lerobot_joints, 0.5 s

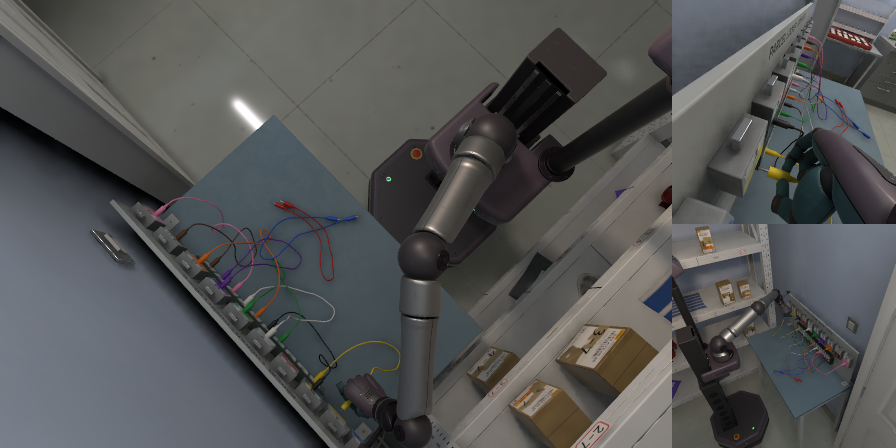R joints -15 71 45 43 103 -92 -31, 705 228 199, 35 7 -93, -7 -99 -10, 1, tips 18 35 106, 19 56 108, 6 45 63, -10 43 56, -22 42 51. Torso joints 746. Base. Camera 570 37 1497, -10 -11 -99, -74 68 0
{"j1.pos": -14.8, "j2.pos": 70.9, "j3.pos": 45.4, "j4.pos": 43.0, "j5.pos": 103.0, "j6.pos": -91.6, "j7.pos": -30.5, "grip.pos": 1, "thumb_x.pos": 17.6, "thumb_y.pos": 34.8, "thumb_z.pos": 106.3, "index_x.pos": 18.7, "index_y.pos": 56.2, "index_z.pos": 107.5, "middle_x.pos": 6.2, "middle_y.pos": 45.3, "middle_z.pos": 63.0, "ring_x.pos": -10.1, "ring_y.pos": 43.3, "ring_z.pos": 55.5, "little_x.pos": -22.0, "little_y.pos": 42.1, "little_z.pos": 50.8, "t1.pos": 745.8, "forward.pos": 0.0, "left.pos": 0.0, "turn_left.pos": 0.0}

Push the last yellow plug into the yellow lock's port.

{"j1.pos": -17.3, "j2.pos": 74.1, "j3.pos": 45.0, "j4.pos": 34.2, "j5.pos": 102.9, "j6.pos": -93.5, "j7.pos": -35.5, "grip.pos": 0, "thumb_x.pos": 18.7, "thumb_y.pos": 46.9, "thumb_z.pos": 99.8, "index_x.pos": 21.4, "index_y.pos": 44.8, "index_z.pos": 101.0, "middle_x.pos": 6.2, "middle_y.pos": 44.9, "middle_z.pos": 63.2, "ring_x.pos": -10.2, "ring_y.pos": 43.6, "ring_z.pos": 55.3, "little_x.pos": -21.3, "little_y.pos": 41.2, "little_z.pos": 51.4, "t1.pos": 745.8, "forward.pos": 0.1, "left.pos": 0.0, "turn_left.pos": 0.0}
